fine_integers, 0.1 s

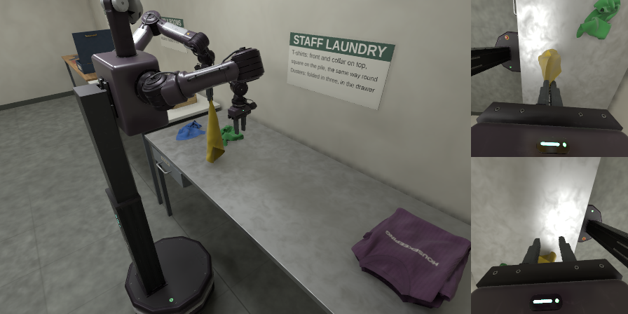R 447 -168 1115, 0 0 -100, -98 -19 0, 37. L 446 79 1205, 0 0 -100, 100 -1 0, 2. Base. Camera -250 -1080 1693, 50 68 -54, 79 -61 -4
44726,-16776,111517,24187,-19987,-26,3739,44566,7904,120512,22299,22092,59,202,0,0,0

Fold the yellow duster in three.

44719,-16821,111512,24173,-19978,-6,3739,44561,7853,120524,22307,22087,66,398,1,-5570,-6
